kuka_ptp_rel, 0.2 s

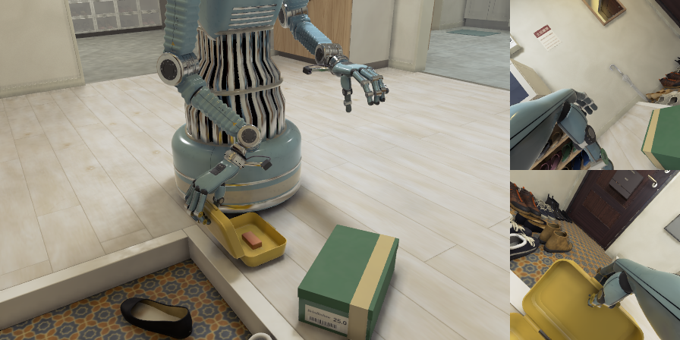R joints 16 12 -24 76 -42 -83 129, 352 -289 144, 0 -1 -100, 12 -99 1, 0, tips 17 80 125, 24 96 127, 7 95 126, -11 94 122, -27 96 106. L joints -17 17 -8 126 14 -2 -5, 439 165 401, 41 -9 -91, -89 19 -42, 108, tips 16 -23 126, 25 -155 127, 7 -155 127, -11 -156 122, -28 -156 103. Torso joints 24. Camera 1281 -690 760, -78 46 -43, 53 85 -3

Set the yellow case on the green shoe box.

R: PTP_REL {A1 -1.02, A2 0.33, A3 0.13, A4 2.96, A5 -0.02, A6 -1.29, A7 -1.39}
L: PTP_REL {A1 -0.03, A2 0.02, A3 0.00, A4 0.00, A5 0.01, A6 0.05, A7 0.01}
